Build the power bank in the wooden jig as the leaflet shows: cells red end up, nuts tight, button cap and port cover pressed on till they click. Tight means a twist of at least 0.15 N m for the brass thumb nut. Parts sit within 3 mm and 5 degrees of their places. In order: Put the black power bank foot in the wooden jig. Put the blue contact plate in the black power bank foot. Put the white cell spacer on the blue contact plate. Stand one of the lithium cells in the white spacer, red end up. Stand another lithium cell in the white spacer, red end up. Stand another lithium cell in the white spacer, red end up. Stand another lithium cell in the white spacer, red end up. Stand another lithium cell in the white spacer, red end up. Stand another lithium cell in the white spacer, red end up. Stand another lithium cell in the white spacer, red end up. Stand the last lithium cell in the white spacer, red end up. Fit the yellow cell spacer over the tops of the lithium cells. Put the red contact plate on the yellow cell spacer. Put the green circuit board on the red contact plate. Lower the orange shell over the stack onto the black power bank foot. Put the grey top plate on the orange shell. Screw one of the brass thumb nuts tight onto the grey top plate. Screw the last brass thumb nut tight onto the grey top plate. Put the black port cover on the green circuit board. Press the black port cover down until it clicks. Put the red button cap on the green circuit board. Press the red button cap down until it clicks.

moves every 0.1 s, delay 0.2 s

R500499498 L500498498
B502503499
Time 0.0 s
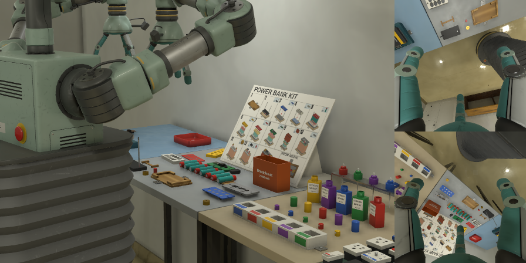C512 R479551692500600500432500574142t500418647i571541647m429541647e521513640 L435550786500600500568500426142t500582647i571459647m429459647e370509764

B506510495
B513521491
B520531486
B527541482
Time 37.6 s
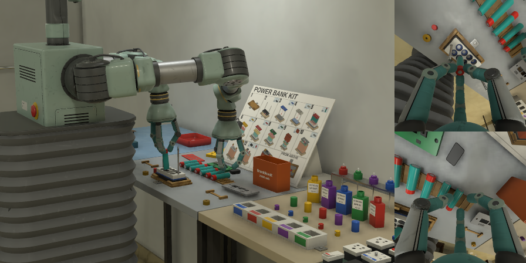C512 R522632761500600500552500415030t500476646i520512646m481512646e520544695 L473617761508600501596492528014t500515647i514492647m487492646e442555825

R493512496
Rt500503500i497498500m503498500 L498500500
R498500499500500499500t500510501i490494500m509494500 L499502499
R499499500t500510501 L499504499i493503497m504503498
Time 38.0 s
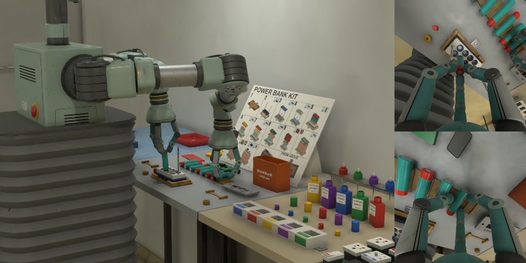C512 R519638759500600500552500415029t500478646i520512646m481512646e520549695 L472617761508600501596492528014t500515647i514492647m487492646e442556826

Rt500501499i498498498m501498498 L499504500
Rt500502496i498496496m502496496
hold
Rt500510497i493493497m506493498
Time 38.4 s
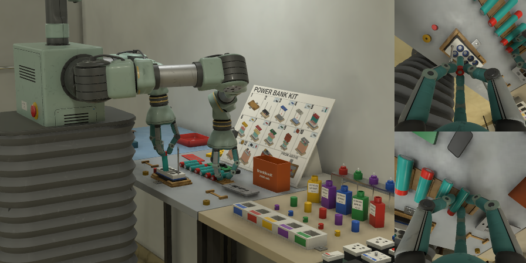C512 R519638759501600500552500415022t500480648i515511647m485511647e520549695 L472619761508600500596492528014t500515647i513492647m487493646e442557826

Rt500509498i494494498m504494499
Rt500507499i496495499m503494500
Rt500507498i495494498m503494498 L499499499
Rm503493498 L500502499
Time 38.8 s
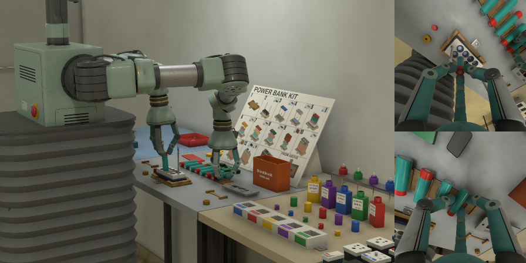C512 R519638759501600500552500415021t500480647i515510647m486510646e520549695 L472619761508600501596492528014t500515647i513492647m487493646e442557826

Rt500508497i494493497m504493497 L500506499500500499500t500497499i495503498m503501499
Rt500509497m504492497 Lt500499499i498501499m501500499
Lt500501500i501500500m499500500
Lt500502500i502499500m498499500
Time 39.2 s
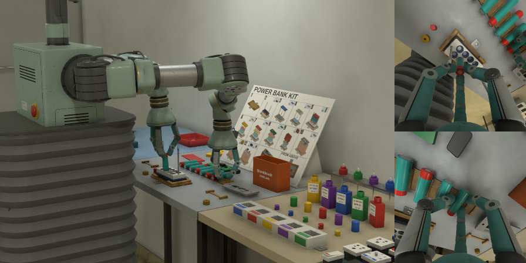C512 R519638759501600500552500415021t500480647i515510647m486510647e520549695 L472620761509600501595491528015t500515647i513492647m487492647e442558825

Lt500503500i503499500m498499500
Li502499500
hold
Li500500499
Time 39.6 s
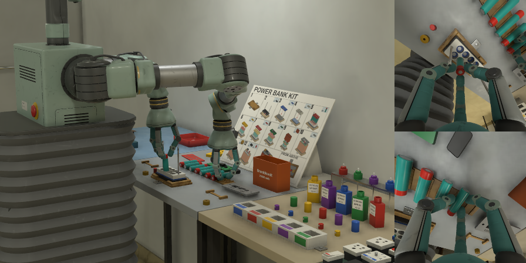C512 R519638759501600500552500415021t500480647i515510647m486510647e520549695 L472621761509600501595491528020t500518647i516491647m485492647e442558826

Ri495492497m503492497
R498495499
R498491500500501501500 L499498500t500502500i502499500m498498500
R496484502502506502500 L499489500
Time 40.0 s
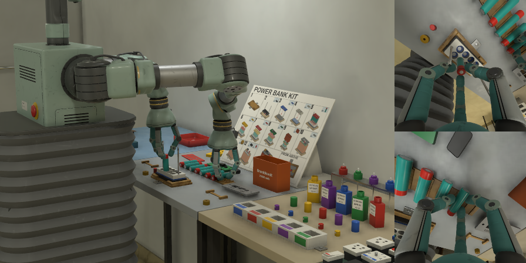C512 R519638759501600500552500415021t500480647i515510647m486510647e520549695 L472621761509600501595491528021t500519647i516491647m484491647e442558826

R494479504505513504500 L498478500t500502500i502499500
R492476506510525508500t500508496i492495496m507495497 L499462500
R489476508513535512500 L501453502498498500500m499500500
R487476509514542517500 L509453510489490497500
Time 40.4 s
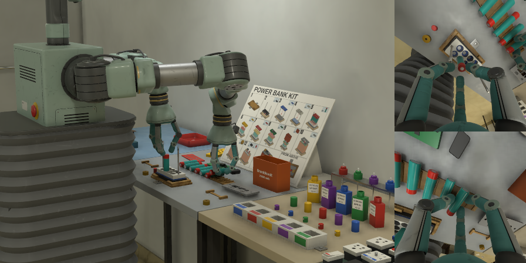C512 R517632760496600506540507409020t500480648i514509647m486509646e521547691 L472615761509600500595491528025t500521647i518490647m482489647e442554826

R485477511514544520500i496494498m504495498 L517462520479480493500
R484477512513544523500 L525477532470472492500
R483478514511543526500 L530489539467470493500
R483477514509542529500 L533497542465471496500
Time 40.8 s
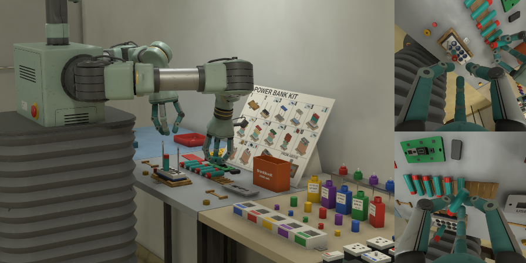C512 R513625764484595525493524403016t500480647i511509646m489509646e523551682 L477601765515598487590492543026t500521647i518490647m482490647e436551831

R483478513508540531500 L534500540465472498500
R485479511506537531500 L532501535466476500500
R486481509505532530500 L528502529470480502500
R489485508503524525500 L522504519478486502500
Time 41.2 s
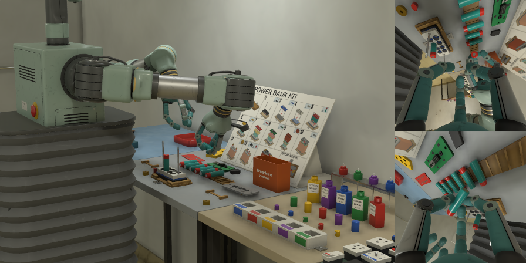C512 R506617770471583547438521424016t500480647i511509646m489509646e524559673 L489599778530584455569514571026t500521647i518490647m482490647e417568842

R491489505502517519500 L516507509487491501500
R494493503501509511500 L509506501494496500500
hold
L500499498
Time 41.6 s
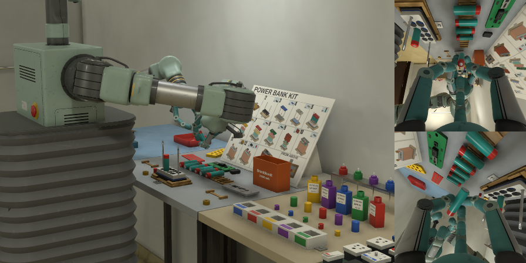C512 R502612773463571560415501447016t500480647i511509646m489509646e523567667 L497602785537571440555535576026t500521647i518490647m482490647e411580841

hold
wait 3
Ri496495497m503494498
L499498498
hold
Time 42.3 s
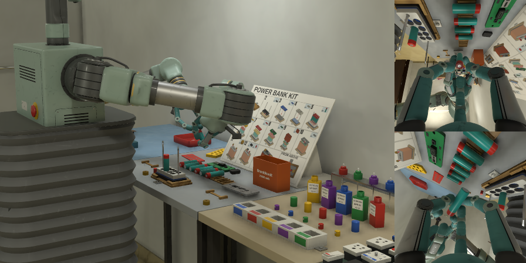C512 R502612773463571560415500448016t500480647i511509646m489509646e523567667 L498602784537571440555535575026t500521647i518490647m482490647e411580841

hold
hold
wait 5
L501504496499500500500
L503509492
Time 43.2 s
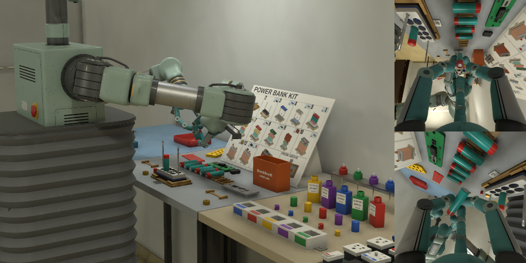C512 R502612773463571560415500448016t500480647i510509645m489509646e523567667 L498601784537571440555535575026t500521647i518490647m482490647e412580841

L505512490498500499500
L505510490
Ri498495498m504495497
hold
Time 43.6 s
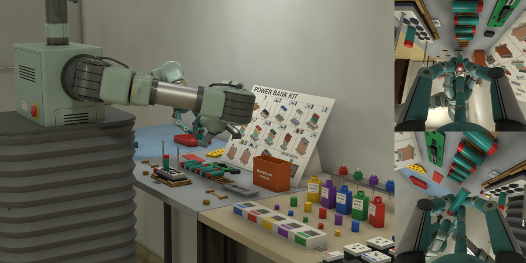C512 R502612773463571560415500448016t500480647i510509645m489509646e523567667 L499605782538569439556536575026t500521647i518490647m482490647e412582840

L499499499
Lt500495500i496502500m504502500
hold
Lt500494500i496503500m505503500
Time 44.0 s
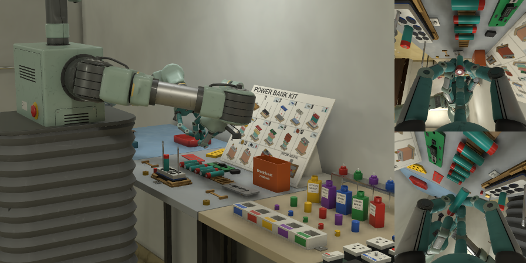C512 R502612773463571560415500448016t500480647i510509645m490509645e523567667 L500606781538569438556536575026t500521647i518490647m482490647e413584839

Ri497495498m502495498 Lt500494500i496503500m505503500
Lt500495500i495503500m505503500
Lt500498499i498501499m502501499
Lt500496497i493504496m506504496
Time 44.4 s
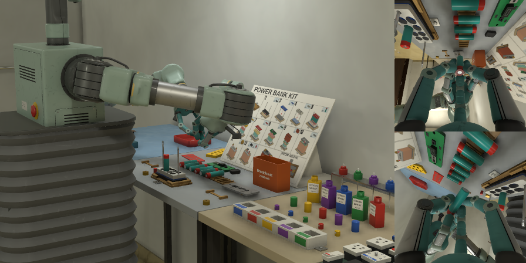C512 R502612773463571560415500448016t500480647i510509645m490509645e523567667 L500606781538569438556536575015t500515647i514492647m486492647e413584839

Lt500494496i492505495m508504495
hold
Li493504496
Lm507504497
Lt500495498
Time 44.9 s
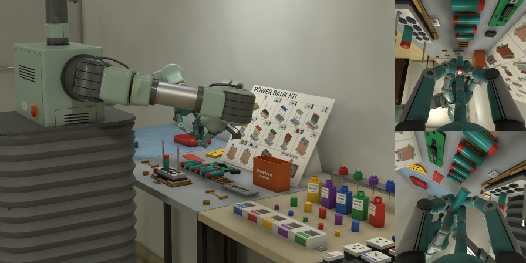C512 R502612773463571560415500448016t500480647i510509645m490509645e523567667 L500606781538569438556536575014t500514646i514492647m487493647e413584839

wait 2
Rt500504499i499497499m501497500
Rt500499500i500499500m501500500
Rt500498500i501501500m499501500
Rt500498500i503502500m497501500
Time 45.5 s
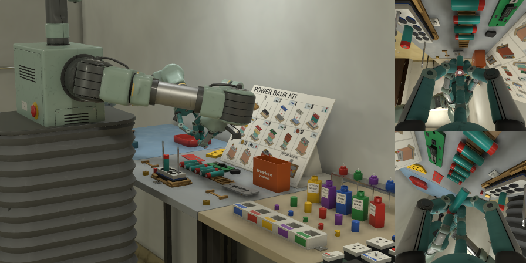C512 R502612773463571560415500448016t500479648i510509645m490509646e523567667 L500606781538569438556536575014t500514647i514492646m487493647e413584839

Rt500497500i504502500m496502500
Rt500496499i508503500m492503500
Rt500498499i508502501m492502501
Rt500500499
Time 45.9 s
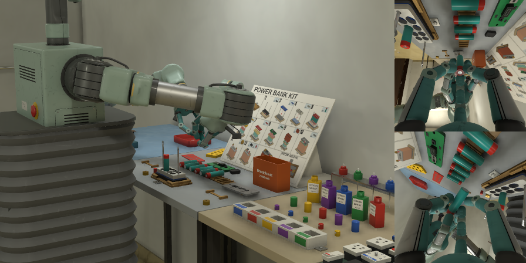C512 R502612773463571560415500448021t500476648i512511646m488511646e523567667 L500606781538569438556536575014t500514647i514492646m487493647e413584839

Ri504500501m496500501
Rt500501500
R501495497m497500500
R504490492
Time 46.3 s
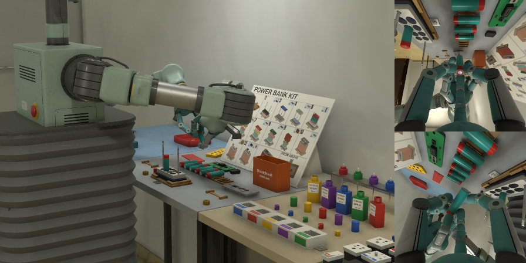C512 R502612773463571560415500448032t500475647i520512646m481512646e523567667 L500606781538569438556536575014t500514647i514493646m487493647e413584839

R508482485
R510476480
R511479481500497497500t500503499i497498499m503498499
R511491487500492490500t500506498i493496497m507496498
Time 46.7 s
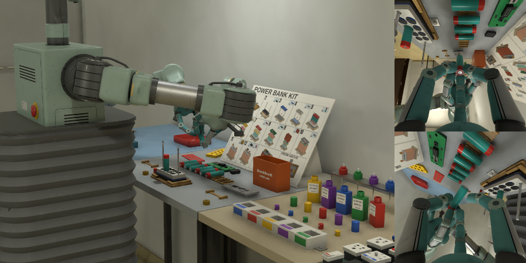C512 R504608770463571560415500448033t500475647i521512647m478513646e523565665 L500606781538569438556536575014t500514647i514492646m487493647e413584839

R510505494498483482500t500502500i498499500m501499500 L496498499502502499500
R510515500497474474500t500499501i502501501 L491497499506505499500
R509520503495467469500 L485497495513512498500
R508523504494463467500 L481500489521520498500
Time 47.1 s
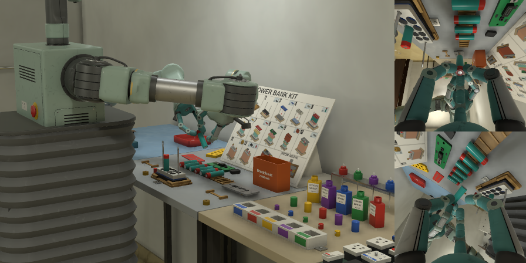C512 R509607766467578553426514434026t500478646i518510646m481511646e524559664 L499606780537570439558534574014t500514647i514492646m487493647e413583839

R508523504492460469500 L478505482528528498500
R509524503491458471500e498478545 L477508477532534499500
R509524503489457474500 L477509476532539501500
R508524503488456476500 L477510475530542504500
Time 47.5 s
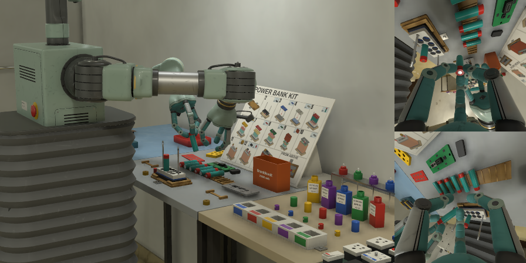C512 R513616767479592532474527407030t500477647i520512647m480511646e524552678 L491608776523586454579511561014t500514647i514492646m487493647e420572839

R507523504487457480500 L478511476527541506500
R506521504486460483500 L480512478524538508500
R505518503488467487500 L484512481518531508500
R503516501491476491500 L488512485512522507500
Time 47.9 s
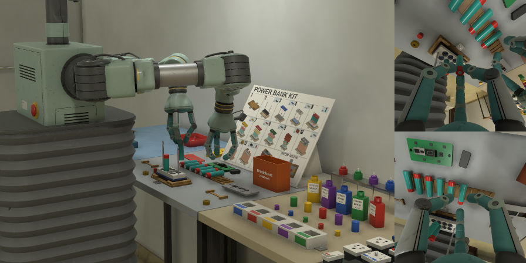C512 R516624767492599513524514404030t500477647i520512647m480511646e522547690 L484612769503597478597502522014t500514647i513492646m487493647e432561834

R502511500495485495500 L492510490506512504500
R500506500497493498500 Li494503497m508503495
hold
L499499500500500500500
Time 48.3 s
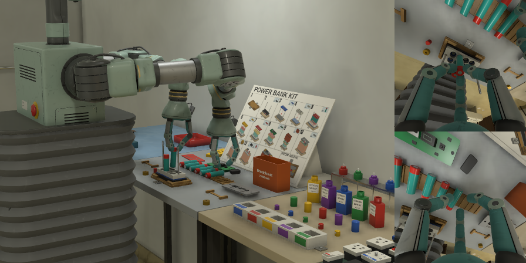C512 R518630768500600501552501414030t500477647i520512647m480511646e518546701 L480617765491599493600508497014t500514647i513492646m487493647e442554825

Li495503498m506503498
R499498499 Lt500496498m504503498
L499498499
hold
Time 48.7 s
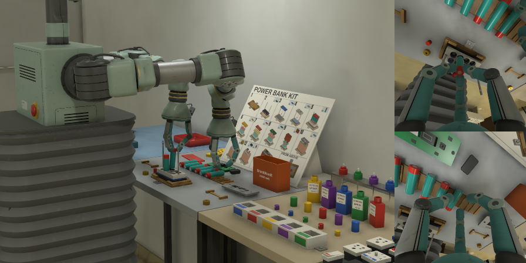C512 R518631768500600500552500415030t500477647i520512647m480511646e518546702 L480617765491599493600509497014t500514647i514492647m487492646e443554825

Lm505503498
hold
hold
R494508497
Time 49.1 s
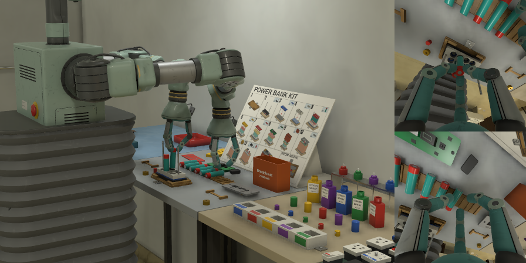C512 R518630768500600500552500415030t500477647i520512647m480511646e518546702 L480617765491599493600509497014t500514646i514492647m487492646e443554825

R490516495
R487522494 L499500499
R489519495
R493512496
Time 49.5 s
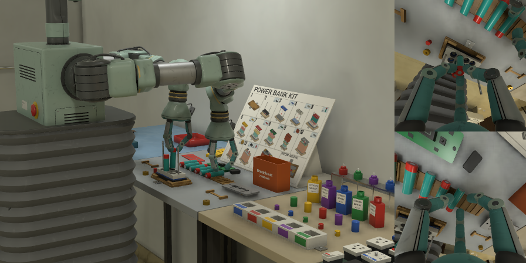C512 R516635767500600500552500415030t500477647i520512647m480511646e518549701 L480617765491599493600509497014t500514646i514492647m487492647e443554825

R496505498t500505500i496498500m503499501 L499500499
Rt500511500i491494500m509495501 L499502499
Rt500504499i497498499m503499500 L498505499
R499500499t500503497i497497497m503498497 L499504500
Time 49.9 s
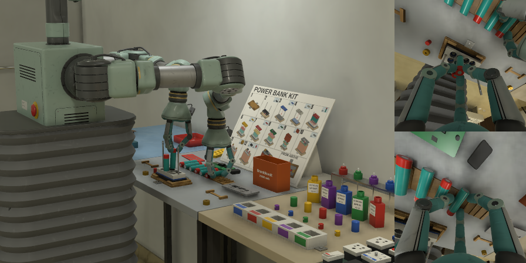C512 R514638766500600500552500415027t500479647i519511647m481511647e518551701 L480617765491599493600509497014t500514646i514492647m487492647e443554825

Rt500504496i496496496m503496496
Rt500507497i494494497m505494497
Rt500508498
Ri496495498m503494498
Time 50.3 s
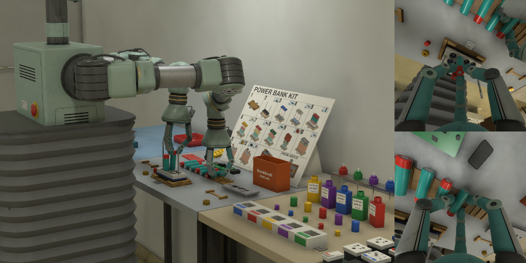C512 R514639766500600500552500415022t500480646i515510645m484511645e518551701 L480619765491599493600509497014t500514646i514492647m487492647e443555825

R499498499 Lt500497499i496502498m504502498
R499495499 Lt500499500i499501500m501501500
R499491500501501500500i498494498m502494498 L498498499500500501500t500501500i501500500m499500500
R498484500503506502500 Lt500502500i502499500m498499500
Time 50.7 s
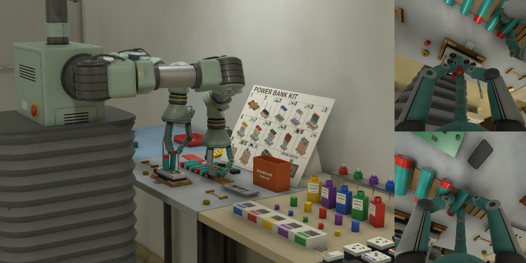C512 R514638766500600500552500415020t500480647i514510645m485510646e518551701 L480619765491599493600509497015t500515647i514492647m487492647e443555825

R496479501505513504500 L499497500t500500499i500500499m500500499
R494477502509524508500 L501491502499497499500t500501500i501499500m499499500
R491477503512534512500i499495499 L503483506496492497500t500505500i503498500m496498500
R490477503514542517500 L507477512491482494500e478508521
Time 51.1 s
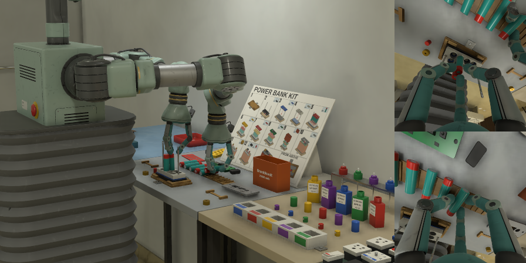C512 R513633766497600504544505410020t500480647i514510645m485509645e519549699 L480618765490599493599510497017t500516646i515492646m486492646e443555824

R489476504514544521500 L511477519485471492500m497498500
R489476505513544524500i499494499m501494499 L515479525479462492500
R488477506511543526500 L518479529474458493500
R488477506509542529500 L519480530471458495500
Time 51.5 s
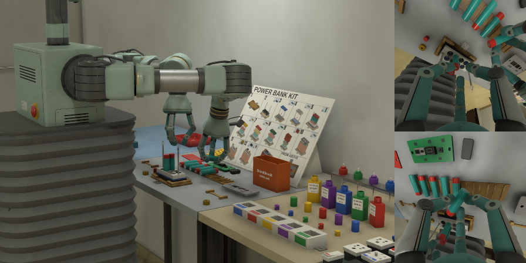C512 R509624769482594528485526405021t500480647i514509646m485509645e523555683 L484610770503597476596503527026t500521647i518490647m482490647e432560834

R488478505507540531500 L519482530469459498500
R489479505506537532500 L518484528469463500500
R490482504504532530500 L518487524471468502500
R492485503503524525500 L516492516478478502500
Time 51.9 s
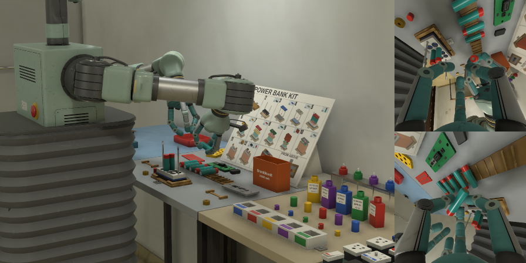C512 R505616772469581549433519428020t500480647i514509646m485509646e523564672 L492604780526582450572518567026t500521647i518490647m482489647e416573841

R494489502502517518500 L514497509485486501500
R496493501501509511500
hold
L500499499500500500500
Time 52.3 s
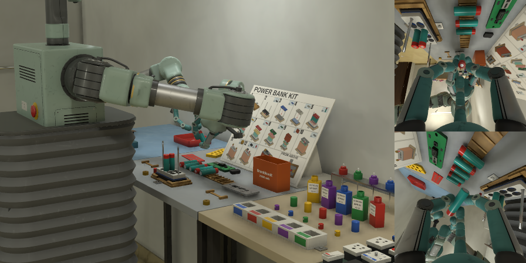C512 R503612773464572560416502446020t500480647i514509646m485509646e522569668 L497602785536571440556535575026t500521647i518490647m482489647e412579841

hold
R499499499
hold
hold
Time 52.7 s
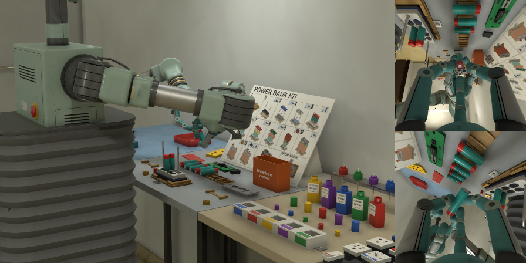C512 R503612773463571560415500447020t500480647i514509646m485509646e522570667 L498602785537571440556535575026t500521647i518490647m482489647e411580841

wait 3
L502503494
L504507490
L506510488
L505509490
L503505494
